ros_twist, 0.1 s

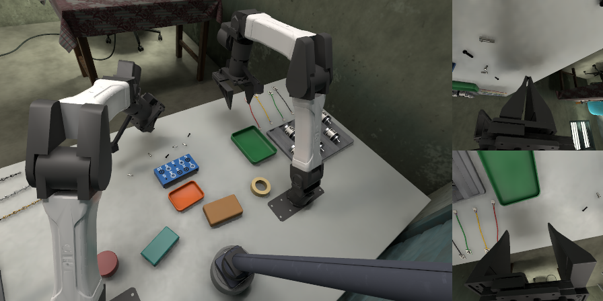R 399 -296 914, -7 2 -100, 6 100 2, 75. L 485 -9 837, 21 -56 -80, 97 25 8, 4. Camera -52 176 1440, 44 -46 -77, -56 -81 16

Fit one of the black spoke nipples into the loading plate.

right_twist: {linear: {x: 0.000, y: 0.000, z: 0.000}, angular: {x: 0.00, y: 0.00, z: 0.00}}
right_gripper: {position: 0.075}
left_twist: {linear: {x: -0.009, y: -0.005, z: 0.013}, angular: {x: -0.11, y: 0.11, z: 0.12}}
left_gripper: {position: 0.000}
